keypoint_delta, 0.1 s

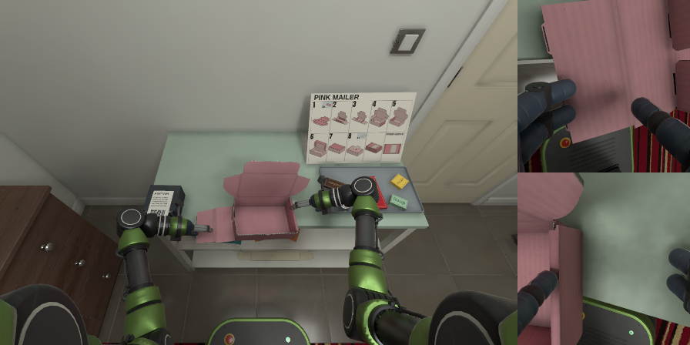R 170 828 434, -39 89 25, 91 35 21, 90, tips 0 -48 147, 12 60 147, -12 60 147. L -196 821 341, 45 85 27, 89 -42 -16, 45, tips 0 31 146, 12 -30 147, -12 -30 146. Base. Head 0 54. Camera 891, 0 81 58, 100 0 0

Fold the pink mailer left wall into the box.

R493486500520511503499495497t500512501i500500500m500500500 L500501501504497499496501500t500500500i500500500m500500501 B500500500
